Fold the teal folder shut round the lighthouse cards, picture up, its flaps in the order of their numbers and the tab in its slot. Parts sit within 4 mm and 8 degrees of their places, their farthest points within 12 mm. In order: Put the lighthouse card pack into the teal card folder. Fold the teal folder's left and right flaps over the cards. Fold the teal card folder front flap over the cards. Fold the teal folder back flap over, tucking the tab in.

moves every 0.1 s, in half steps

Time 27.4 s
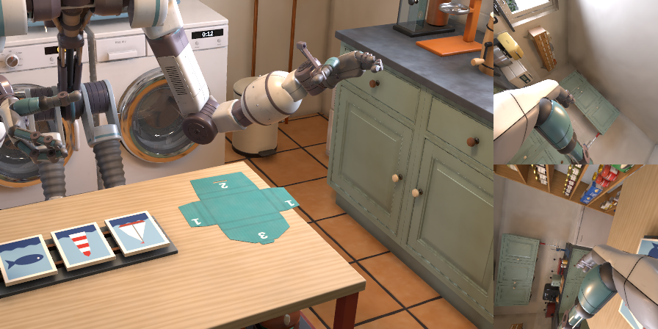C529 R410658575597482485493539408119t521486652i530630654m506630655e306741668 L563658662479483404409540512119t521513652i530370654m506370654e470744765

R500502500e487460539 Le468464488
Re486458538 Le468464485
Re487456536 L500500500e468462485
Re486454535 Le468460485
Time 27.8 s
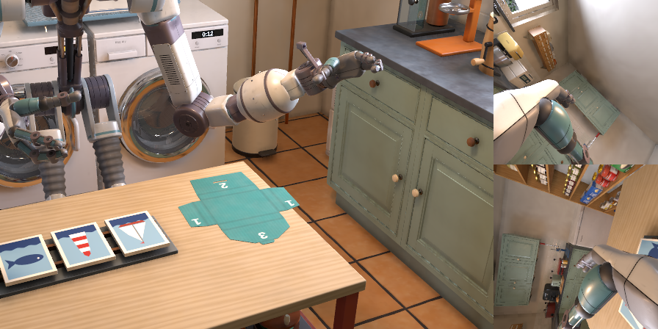C529 R410659575597482485493539408119t521486652i530630654m506630655e303733676 L563658662479483404409540512119t521513652i530370654m506370654e464737762

Re488458532 Le472462486
R499500502e489464525 L500498500e478468489
Re493472518 Le484476491
R500496500e495478512 Le488480492
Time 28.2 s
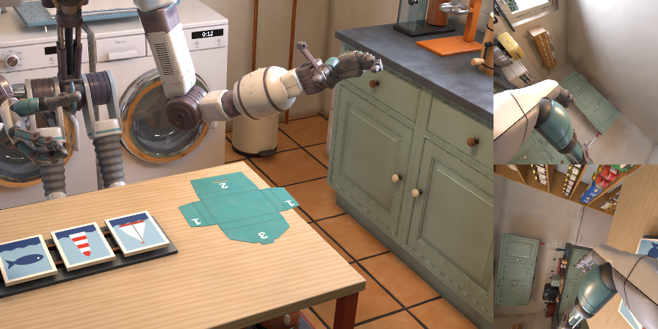C529 R410659576597482485493539408119t521486652i530630654m506630655e300725682 L563658662479483404409540512119t521513652i530370654m506370654e459730759

Re498480509 Le491482495
L498496499
R500496500e499490504 Le496490499
hold
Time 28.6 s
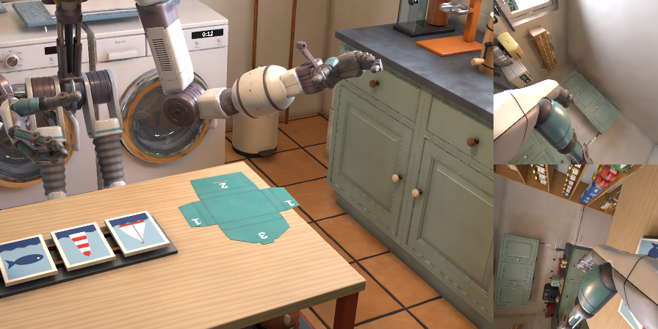C529 R410659575597482485493539408119t521486652i530630654m506630655e300723683 L563658662479483404409540513119t521514652i530370654m506370654e457727758

hold
R500504500
hold
hold
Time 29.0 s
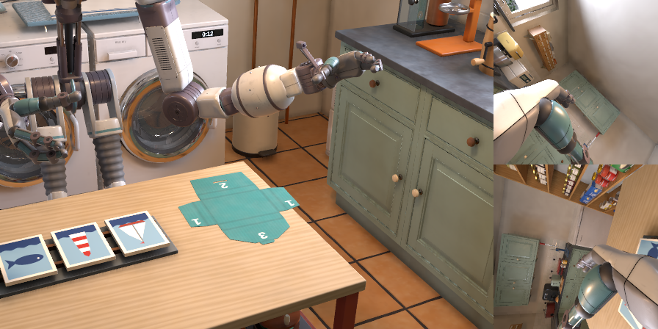C529 R410659575597482485493539408119t521486652i530630654m506630655e300722684 L563658662479483404409540513119t521514652i530370654m506370654e457727758

hold
B500502500
B500506500
B500513500
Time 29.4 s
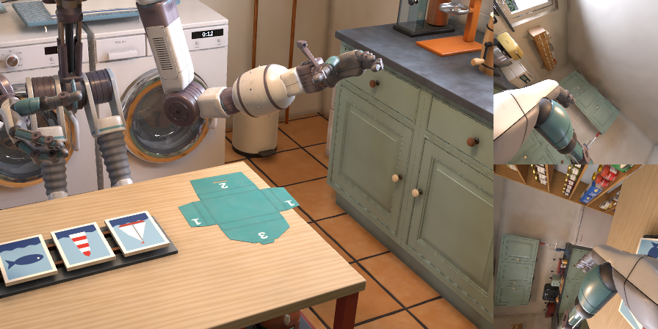C529 R411658576597482485493539408119t521486652i530630654m506630655e300722684 L564657662479483404409540513119t521514652i530370654m506370654e458727758

B500520500
L506502502 B500526500
B500530500
B500533500
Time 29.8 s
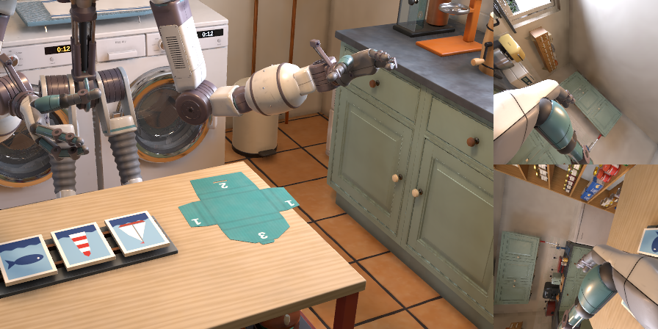C529 R421658580597482485493539408119t521486652i530630654m506630655e309722688 L574658666479483404409540512119t521514652i530370654m506370654e467727762

B501535500
B501537500
B500537500
B500535500
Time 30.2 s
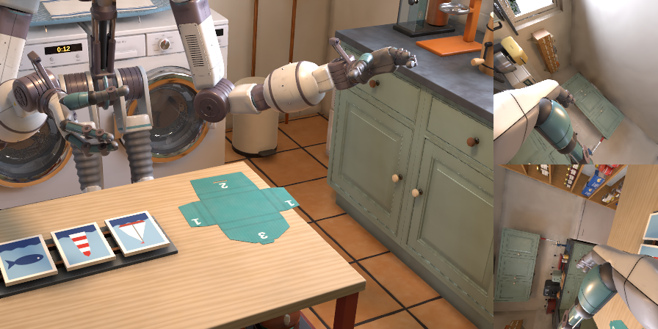C529 R435658586597482485493539408119t521486652i530630654m506630655e323722693 L588658672479483404409540513119t521514652i530370654m506370654e480727768

B500532500
R497498500 B500528500
B500522500
B500516500
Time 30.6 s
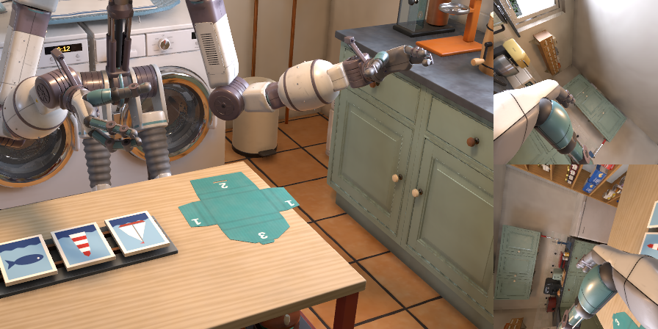C529 R446658591597482485493539408119t521486652i530630654m506630655e334722698 L599658677479483404409540513119t521514652i530370654m506370654e491727773

B500510500
hold
hold
hold
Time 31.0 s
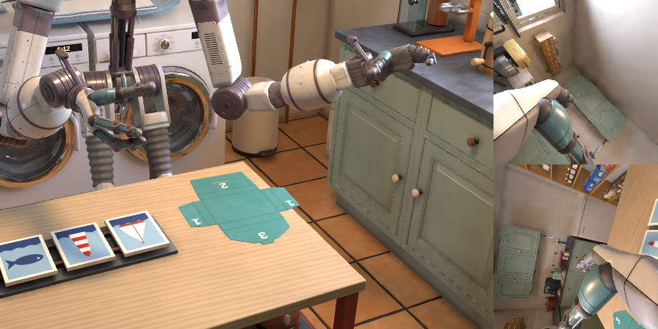C529 R447658591597482485493539408119t521486652i530630654m506630655e337722699 L600657677479483404409540513119t521514652i530370654m506370654e494727774

hold
hold
hold
Rt500498500i500503499m500501500
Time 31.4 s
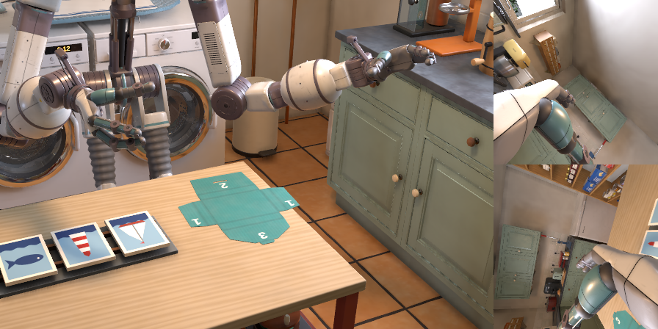C529 R447658591597482485493539408119t521486652i530630654m506630655e336722699 L600658677479483404409540512119t521514652i530370654m506370654e494727774

Rt500490496i500512494m500507496
Rt499481490i500519489m500514491
Rt500475483i500524482m500523483
Rt501479484i500520482m500524482
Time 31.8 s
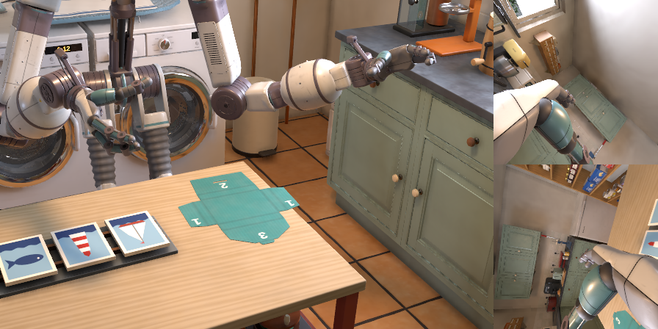C529 R447658591597482485493539408119t521464639i530651641m506648642e336722699 L600657677479483404409540513119t521514652i530370654m506370654e494727774

Rt500487488m500515487
Rt497495494i500506493m500508493
Rt499498497m500502497
Rt501499498
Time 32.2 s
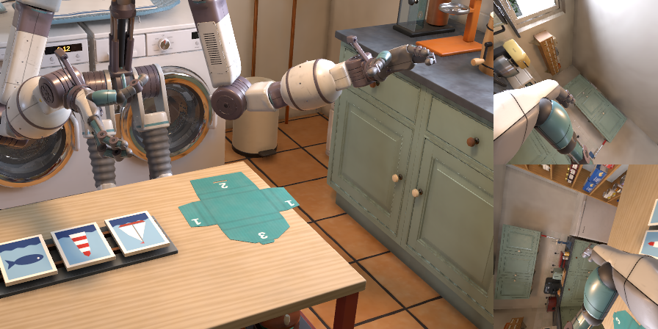C529 R447658591597482485493539408119t520456630i530660630m506660632e336722699 L600657677479483404409540513119t521514652i530370654m506370654e494727774

Li499500500m500502500
Li497500500m500524498
Li494500500m500554482
Li493500499m502567454
Lm503549448
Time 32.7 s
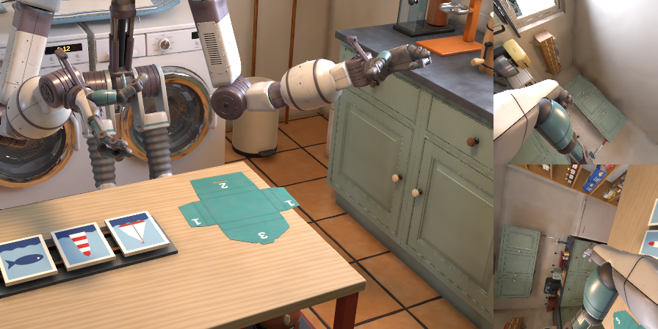C529 R447658591597482485493539408119t521455630i530660630m506660632e336722699 L600657677479483404409540513095t521514652i524372653m506424636e494727774

Lm502522462
hold
Lm500502492
Lm500500494
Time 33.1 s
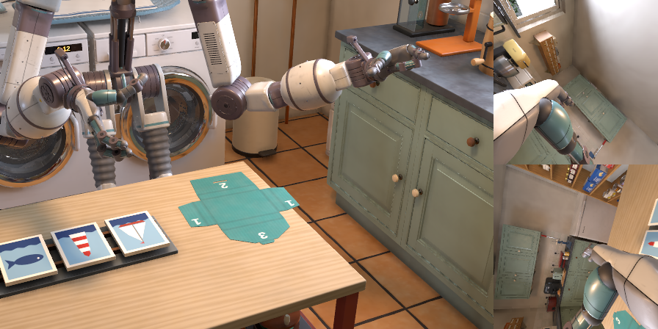C529 R447658591597482485493539408119t521455630i530660630m506660632e336722699 L600657677479483404409540513083t521514652i522375654m508446597e494727774

R500502500
R501506498498500506500
R501512496495500512500e497498492
R502518491490498521500e496496489
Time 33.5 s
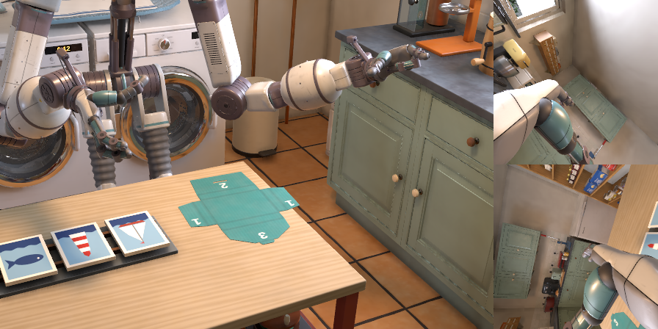C529 R447659591598485485491537407119t521455630i530660630m506660632e336722698 L600657677479483404409540513083t521514652i522375654m508446593e494727774

R503528487486496528500e495494485
R503536484481496534500e489490480
R500548482479494543500e486490477
R497550479477494549500e487486473
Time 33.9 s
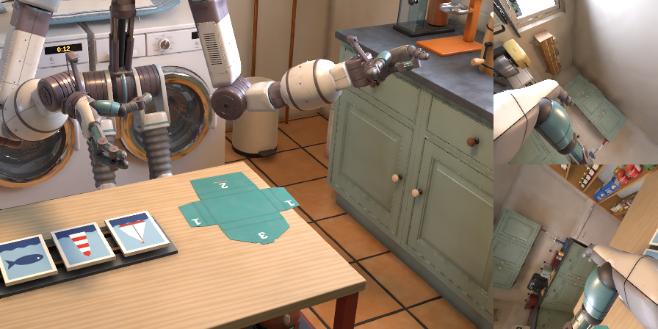C529 R447668588599507488487523403119t521455630i530660630m506660632e334720695 L600658677479483404409540513083t521514652i522375654m508446593e494727774

R491554477474492554500e485484469
R485564474473488559500e483482467
R479568472475486563500e483482464
R471564470474484564500e482478463
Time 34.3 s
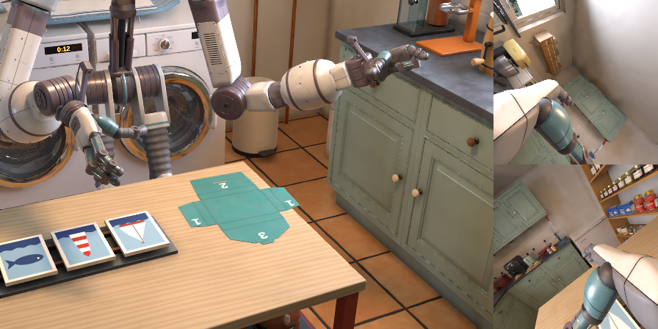C529 R444682583589544491490499400119t521455630i530660630m506660632e331717688 L600657677479483404409540512083t521514652i522375654m508446593e494727774

R464566469475482566500e480478465
R456562468475480566500e480478465
R451558468476480564500e482478466
R447554470481480562500e481478467
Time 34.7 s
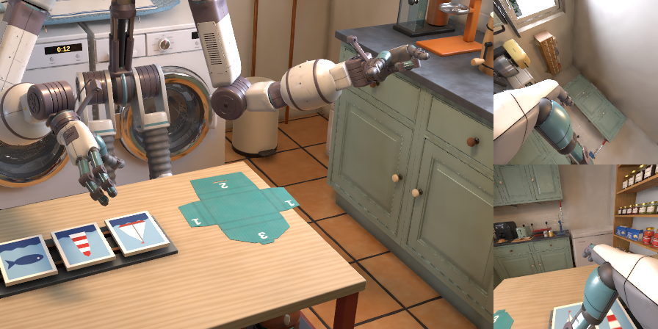C529 R435697576562578490509480402119t521455630i530660630m506660632e327712681 L600658677479483404409540513083t521514652i522375654m508446593e494727774

R445548471484480558500e485478469
R446540474486480554500e485478471
R447534476488480548500e487480475
R452528479492482543500e487482478
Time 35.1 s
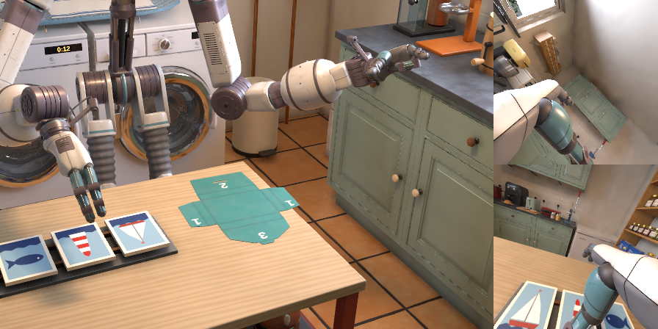C529 R422706570530595487531477408119t521455630i530660630m506660632e323708676 L600657677479483404409540513083t521514652i522375654m508446593e494727774

R458522482494484537500e490484481
R465514486494488529500e493488486
R474510491496492520500e495492490
R484506494500496513500e497496495
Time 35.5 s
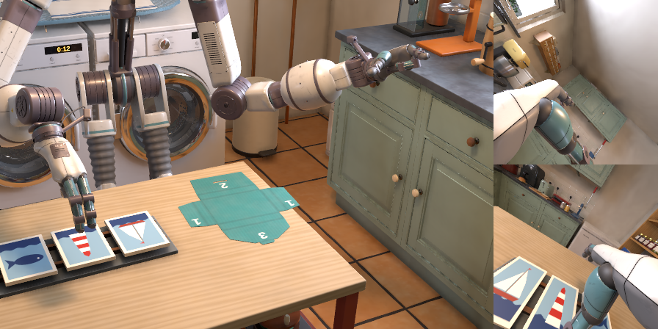C529 R414710567510598484544481412119t521455630i530660630m506660632e321705673 L600657677479483404409540513083t521514652i522375654m508446593e494727774

R494502498500498506500
R498500499
hold
hold
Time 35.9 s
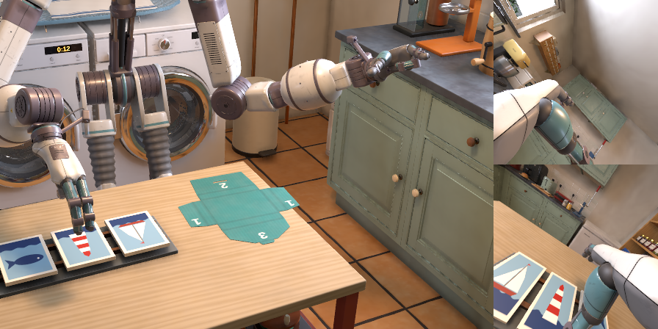C529 R413711567508599485545483412119t521455630i530660630m506660632e321705672 L600658677479483404409540513083t521514652i522375654m508446593e494727774

Rt500501501i500499501m500499501 L491504489507502492500t500499500i499501500e516496530
Rt500505504i500495505m500496505 L481508479515504486500t500496501i499505500e534490556
Rm500495505 L474514472520508480500t500493501i500507500e538486554
Rt500505504i500495505m500495505 L469516471522510477500t500491501i500507499
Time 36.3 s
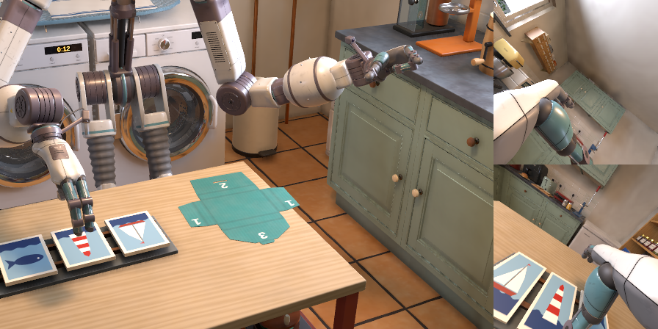C529 R413711567508599485545483412119t521459633i530656634m506657635e321705672 L596659673475493403413546519076t522510653i521382656m508446593e499725781

Rt500504504i500495505m500494505 L465518464525510471500t500489501i500506499
Rt500504505i500495504 L461524459526512470500t500489500i500507499
Rt500504505 L457524455529516467500t500489500i500508500
Rt500502501i500498501 L455528454530518465500t500489500i500510496
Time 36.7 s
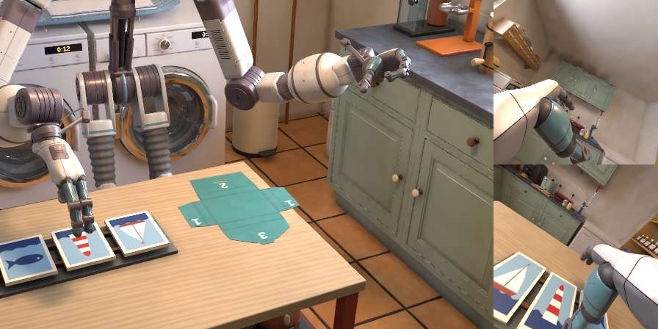C529 R413711567508599485545483412119t521464638i530651639m506651640e321705672 L588665665468516407427558535057t522496653i522391655m508446593e506722786

Rt500503501i500497502m500498501 L451532453530520462500t500491498i501511490
Rt500500501i500500501m500500501 L448536450531522461500t500490492i500507492
Rt500501500i500499500m500499500 L447540449531524458500t501490487i501504492
Rt500498499i500501499m500501499 L445546450531526458500t500497494i501502495
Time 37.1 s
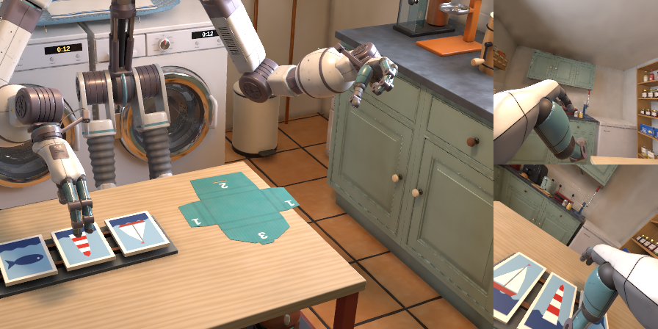C529 R413711567508599485545483412119t521465639i530649640m506650641e321705672 L577673655464545418451566557038t522482646i522402645m508446593e518717790

R500500500t500498499 L444552452531530458500t500499496
Rm500501500 L443554453531532458500t500499498i500501500
L443558456528532458500t500498496i500500499
Rt500501500 L443560459527532460500t501499497
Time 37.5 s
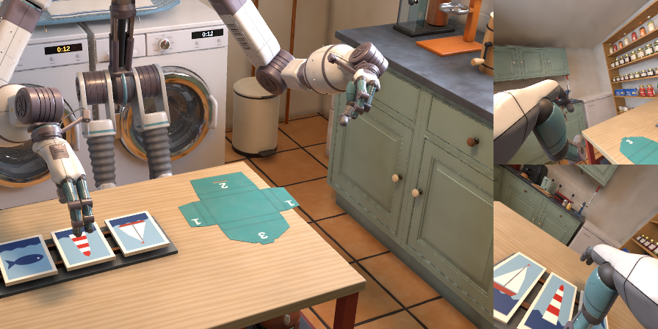C529 R413711567508599485545483412119t522464639i530650639m506651640e321705672 L566686646466571438485561578035t522480641i523404642m508446593e531709789

Rt500501501 L442562463525532461500
L445560469523532464500
L450560473522532469500
L453558475519530472500
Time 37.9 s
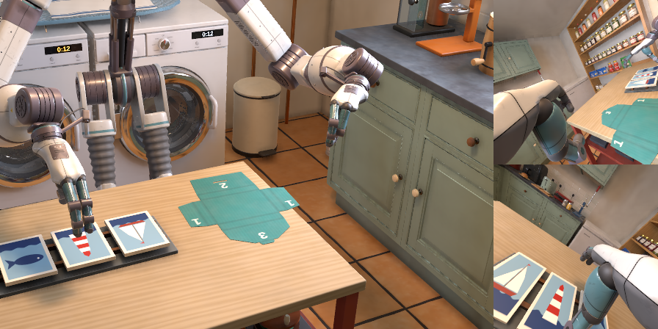C529 R413711567508599485545483412119t521465640i530650639m506651641e321705672 L555700640475587458518547586035t523480640i523404641m508446593e541703785

L456552478515526476500
L459550483513524479500
L465542486510522482500
L471536488509518487500
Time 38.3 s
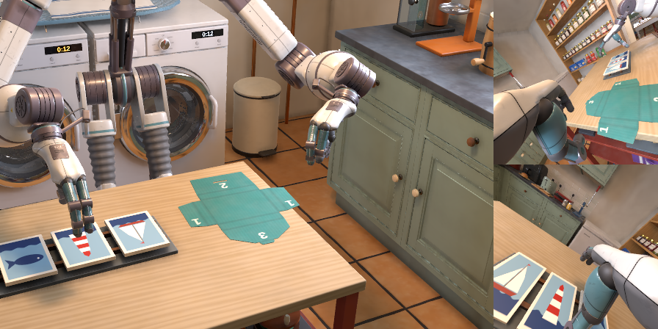C529 R413711567508599485545483412119t521465640i530650639m506651641e321705672 L547710637483594470540534585035t523480640i523404641m508446593e545700779

L482522493505510491500
L494508498503504497500
hold
hold
